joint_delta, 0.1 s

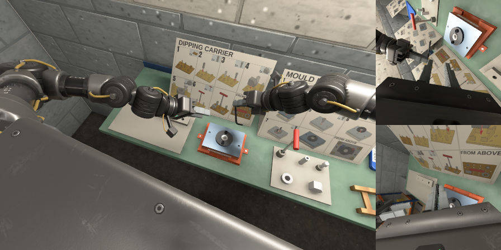R joints 80 20 -103 91 -30 -4 -52, 574 39 196, 20 67 -71, 51 -69 -51, 6. L joints 48 56 -78 128 -17 -29 134, 468 135 211, 51 -67 -54, 3 64 -77, 29. Torso joints 909. Base. Head 25 58. Camera 112 30 730, 48 22 -85, 42 -91 0

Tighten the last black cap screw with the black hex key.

R482466504462516501486494 L495469499471504496489500 B500500500 E499500
